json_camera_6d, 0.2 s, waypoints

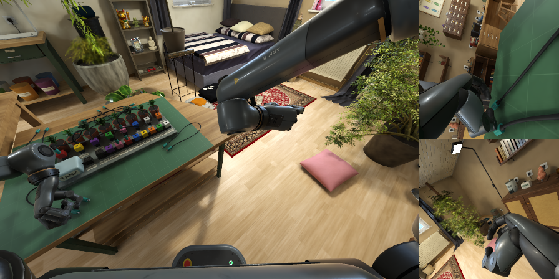R 233 -101 448, 41 -38 83, 90 34 -29, 5, tips 17 31 107, 25 62 109, 6 44 75, -13 40 66. L -447 245 468, 59 61 53, -5 -62 78, 8, tips 18 -29 108, 25 -63 109, 6 -43 75, -13 -40 67. Base. Head -1 47. Camera 526, 0 -68 -74
{"right": {"position": [0.233, -0.101, 0.448], "rotation": [0.166, -0.861, -0.480, 0.896, 0.336, -0.292], "gripper": 0.005, "thumb": [0.017, 0.031, 0.107], "index": [0.025, 0.062, 0.109], "middle": [0.006, 0.044, 0.075], "ring": [-0.013, 0.040, 0.066]}, "left": {"position": [-0.447, 0.245, 0.468], "rotation": [-0.807, 0.487, 0.334, -0.054, -0.624, 0.779], "gripper": 0.008, "thumb": [0.018, -0.029, 0.108], "index": [0.025, -0.063, 0.109], "middle": [0.006, -0.043, 0.075], "ring": [-0.013, -0.040, 0.067]}, "base": [0.000, 0.000, 0.000], "head": [-0.026, 0.828]}

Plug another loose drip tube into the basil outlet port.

{"right": {"position": [0.232, -0.101, 0.449], "rotation": [0.167, -0.862, -0.479, 0.897, 0.335, -0.289], "gripper": 0.006, "thumb": [0.017, 0.031, 0.107], "index": [0.025, 0.062, 0.109], "middle": [0.006, 0.044, 0.075], "ring": [-0.013, 0.041, 0.066]}, "left": {"position": [-0.446, 0.253, 0.484], "rotation": [-0.807, 0.487, 0.335, -0.053, -0.624, 0.780], "gripper": 0.008, "thumb": [0.018, -0.029, 0.108], "index": [0.025, -0.063, 0.109], "middle": [0.006, -0.044, 0.075], "ring": [-0.013, -0.040, 0.066]}, "base": [0.000, 0.000, 0.000], "head": [-0.026, 0.828]}
